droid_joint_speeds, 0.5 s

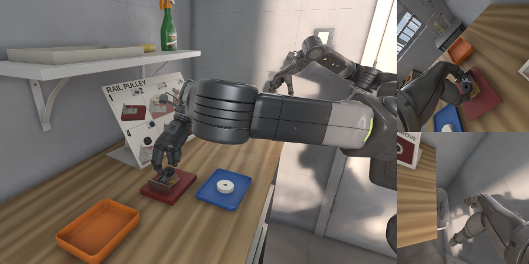R joints 98 27 -64 101 -123 100 -118, 566 -85 184, 0 0 -100, 100 0 0, 96, tips 15 -12 123, 21 106 124, 4 106 125, -13 107 122, -28 104 102. L joints 130 70 -125 98 74 -109 137, 434 521 71, 0 0 -100, 42 -91 0, 38, tips 14 -20 124, 24 -74 125, 6 -74 125, -10 -42 57, -22 -40 53. Torso joints 170. Base. Camera -93 742 419, 79 -48 -39, -52 -86 0

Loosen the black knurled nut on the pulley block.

[0.00, 0.00, 0.00, -0.01, 0.00, 0.00, 0.00, 0.00, 0.000, 0.000, 0.000, 0.000, 0.000, 0.000, 0.000, 0.000, 0.000, 0.000, 0.000, 0.000, 0.000, 0.000, 0.000, 0.16, 0.78, 0.15, 0.49, -0.51, 0.95, -2.18, 0.56, 0.000, 0.000, 0.000, 0.000, 0.000, 0.000, 0.000, 0.000, 0.000, 0.000, 0.003, 0.010, 0.001, 0.002, 0.009, 0.000, 0.000, 0.000, 0.000]
